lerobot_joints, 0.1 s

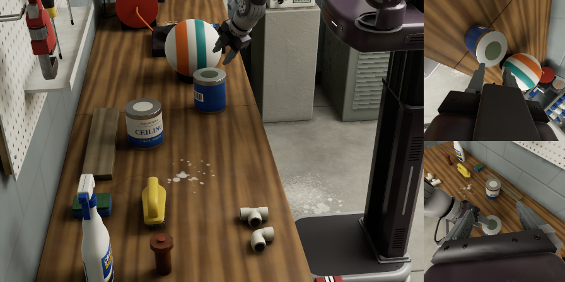R joints 1 -1 42 110 116 37 15, 488 -73 1232, 62 54 -57, 75 -62 23, 94. L joints -19 38 23 104 -50 -22 111, 480 -24 1061, 36 -43 -83, 53 -64 56, 42. Torso joints 904. Camera 644 1696 1795, -6 -85 -52, -100 8 -2
{"right_j1.pos": 0.8, "right_j2.pos": -0.6, "right_j3.pos": 42.3, "right_j4.pos": 109.9, "right_j5.pos": 115.9, "right_j6.pos": 37.5, "right_j7.pos": 15.3, "right_grip.pos": 100, "left_j1.pos": -19.0, "left_j2.pos": 37.9, "left_j3.pos": 23.3, "left_j4.pos": 103.6, "left_j5.pos": -49.7, "left_j6.pos": -22.3, "left_j7.pos": 111.0, "left_grip.pos": 44, "t1.pos": 904.2}

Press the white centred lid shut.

{"right_j1.pos": 0.7, "right_j2.pos": -0.4, "right_j3.pos": 42.4, "right_j4.pos": 109.7, "right_j5.pos": 116.1, "right_j6.pos": 37.4, "right_j7.pos": 15.2, "right_grip.pos": 100, "left_j1.pos": -18.9, "left_j2.pos": 31.7, "left_j3.pos": 22.4, "left_j4.pos": 110.6, "left_j5.pos": -52.2, "left_j6.pos": -20.6, "left_j7.pos": 113.3, "left_grip.pos": 82, "t1.pos": 904.2}
